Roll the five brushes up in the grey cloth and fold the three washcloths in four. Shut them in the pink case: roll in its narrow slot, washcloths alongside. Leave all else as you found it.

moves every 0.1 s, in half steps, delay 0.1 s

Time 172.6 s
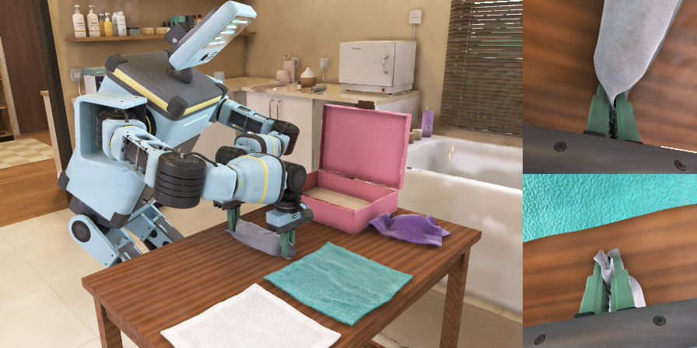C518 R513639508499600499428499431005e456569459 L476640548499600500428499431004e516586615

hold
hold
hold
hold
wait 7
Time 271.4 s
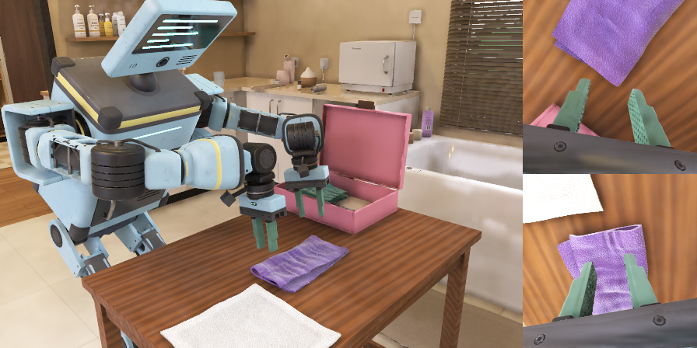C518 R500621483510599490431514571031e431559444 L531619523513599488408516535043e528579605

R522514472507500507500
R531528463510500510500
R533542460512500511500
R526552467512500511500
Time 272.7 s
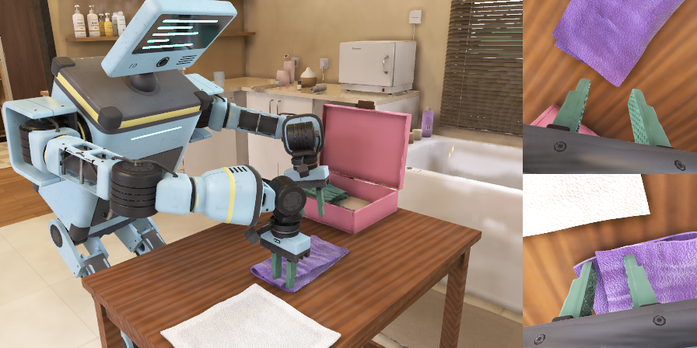C518 R509638472497600503430496572031e436570451 L531619523513598488408516535043e528579605

R500502500
hold
R499502502500500500495
R498502503
R496502502500500500490
R495502504
R497500505500500500490
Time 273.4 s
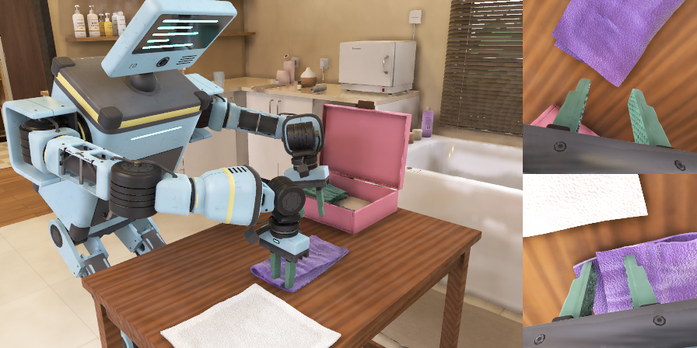C518 R508638473497600503431496572031e436570451 L531619523513598488408516535043e528579605

R497502505
R494502505500500500490
R493502507500500500490
R493502507500500500491
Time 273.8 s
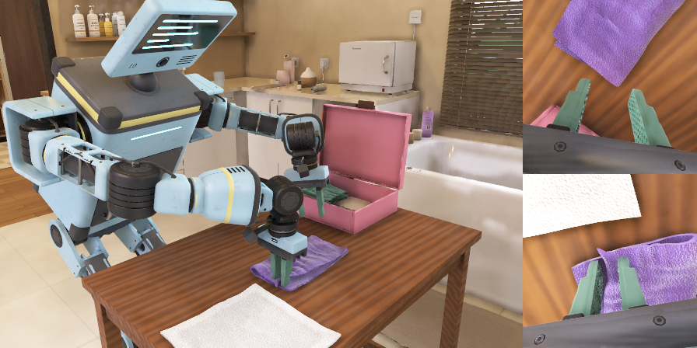C518 R507638474497600503430496572013e436570450 L531619523513598488408516535043e528579605

R495502504500500500494
hold
R501500498
hold
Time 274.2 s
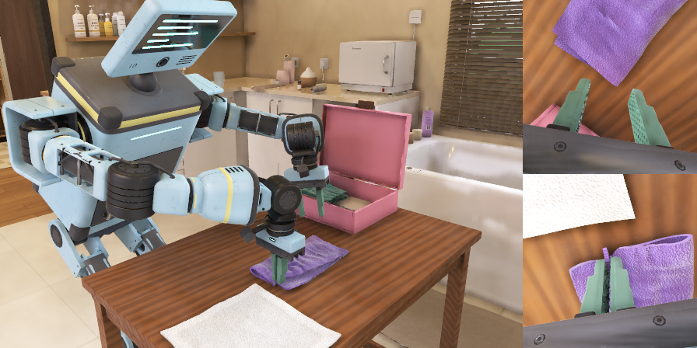C518 R506638475497600503430496572004e435570449 L531619523513598488408516535043e528579605

hold
R500502500
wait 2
R500494500
R501486498
R504482498498500499500
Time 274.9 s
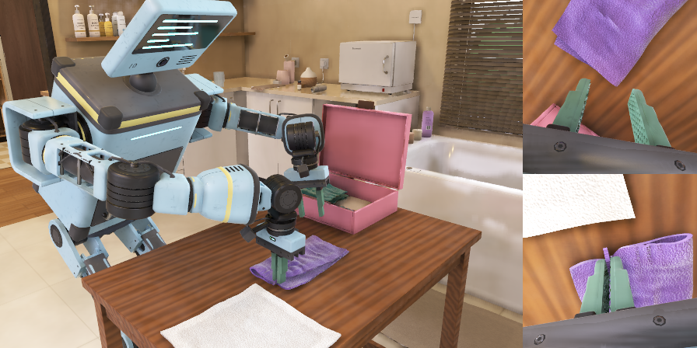C518 R506637475497600503430496572004e435570449 L531619523513598488408516535043e528579605

R507482497
R511486495
R513492492502502501500
R518498488
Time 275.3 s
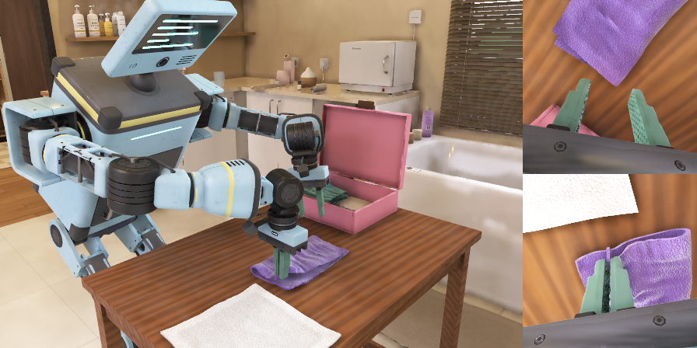C518 R508634474497600502431497572004e436568450 L531619523513598488408516535043e528579605

R521500488502500501500
R520504489
R516508491502500501500
R512510494503500502500
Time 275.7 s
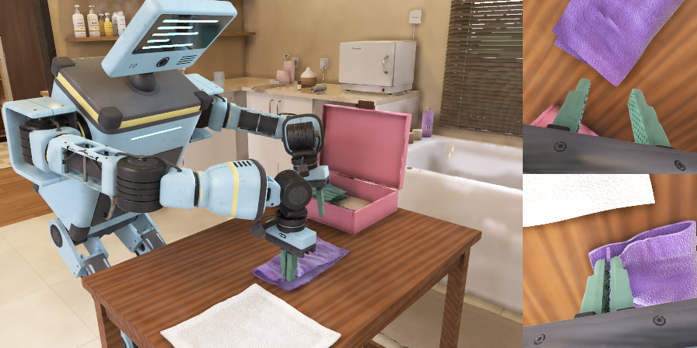C518 R512634471496600504431495572004e438569453 L531619523513598488408516535043e528579605

R508510496
hold
hold
hold
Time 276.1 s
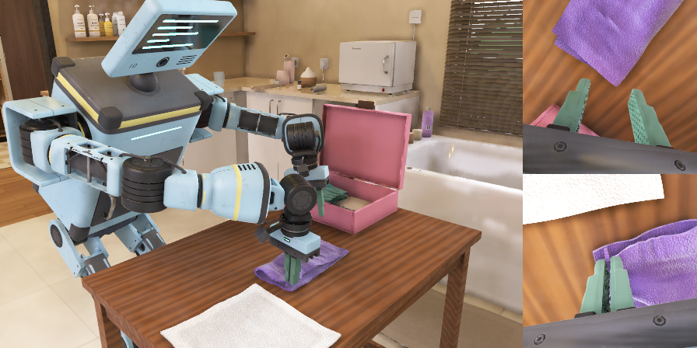C518 R513636471495600505431493572004e440570456 L531619523513598488408516535043e528579605

R499502494
R498504492
R498504492
hold
hold
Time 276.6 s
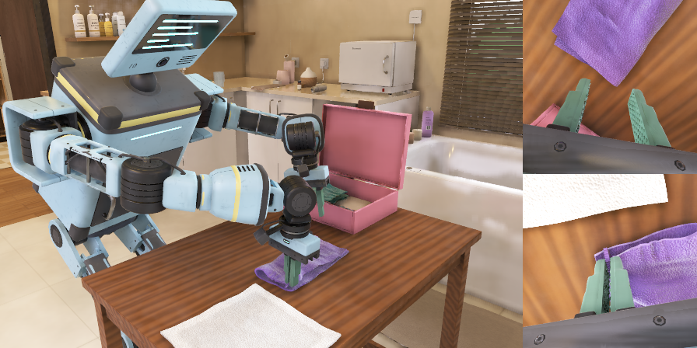C518 R513636469495600505431493572004e440570456 L531619523513598488408516535043e528579605

hold
R501498498500500500514
R501496498
R503496499
hold
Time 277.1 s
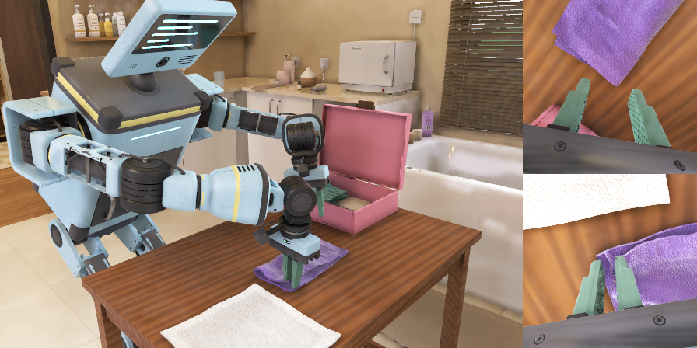C518 R513636469496600505431493572018e440570456 L531619523513599488408516535043e528579605

hold
hold
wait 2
R501478496497500498507 L499500497500498500500
R498452492493500495514 L498500496499494502505
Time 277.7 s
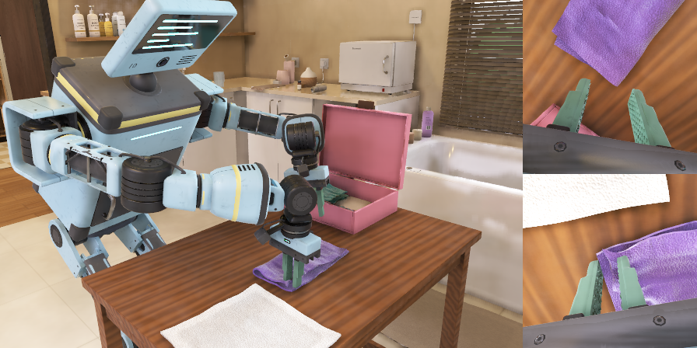C518 R513636469496600505431493572018e440570456 L531619523513598488408516535043e528579605

R480432491493500493500 L494502488501484506500
R457428492491500492519 L491502482503472507507
R436438490491500492500 L488502475503466507500
R424454494493500493517 L488504472502466508500
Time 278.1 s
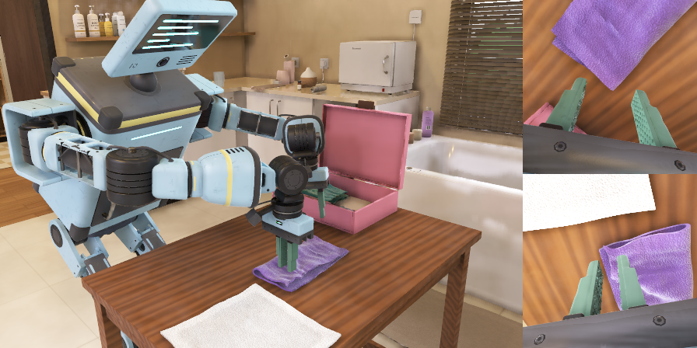C518 R509623467501600499431501572023e434562447 L530619521511599490404513524051e527580602

R421470499493500495500 L486506471502466508500
R421478499497500498503 L486504471501464506504
R421484499498500499500 L488504472501464506500
R420486500498500499500 L488506472501464506500
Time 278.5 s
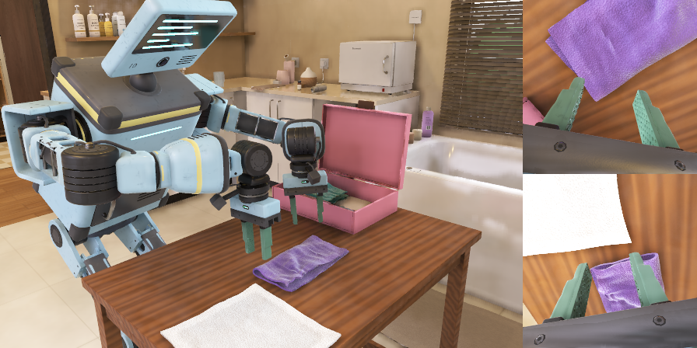C518 R493615466505600494431508572043e421557434 L527620515507600494400507498055e527582593

R426490502498500499500 L487506474502468504500
R434494501498500499503 L489504478502474504503
R447498500498500499500 L493504483501480503500
R460500502e470490487 L495502487501484503500
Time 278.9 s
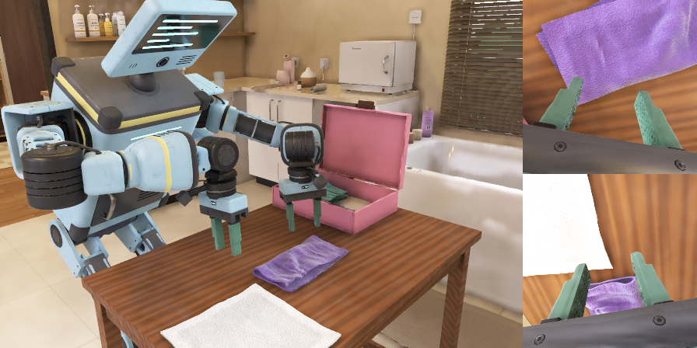C518 R477613466507599493431510572046e409556427 L524621509505600497403504475058e525584586

R479500502e489494495 L496502492
Re497498498 Le503496499
L499502502500500500500
hold
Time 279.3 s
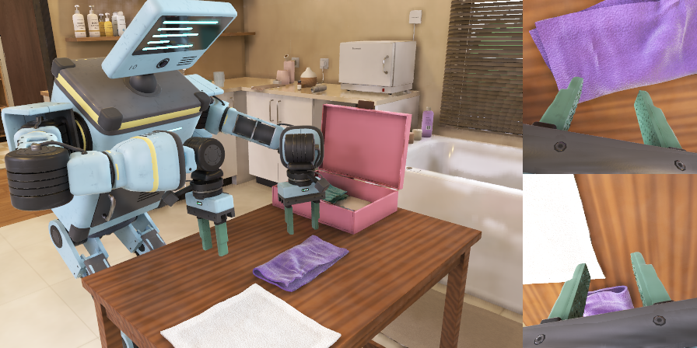C518 R471613467507599492431511572046e405555425 L523622508504600498405503468058e525584584

hold
R500500500
L501500496500496500500
L497502486502488501500
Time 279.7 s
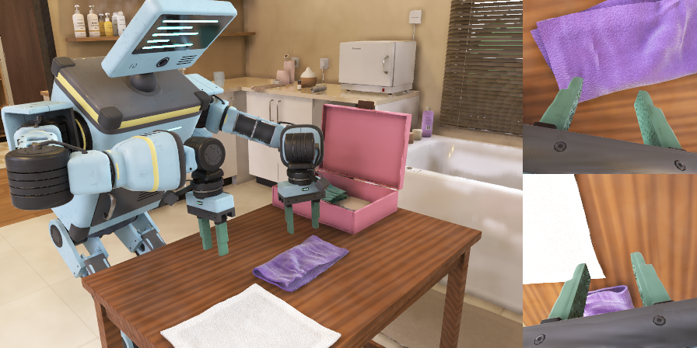C518 R471613466507599492431511572046e405555425 L523621507504600497406503467058e525583584

L495506475501478503503
L494514469501470503500
L493522468503466502504
L492528470503464502500
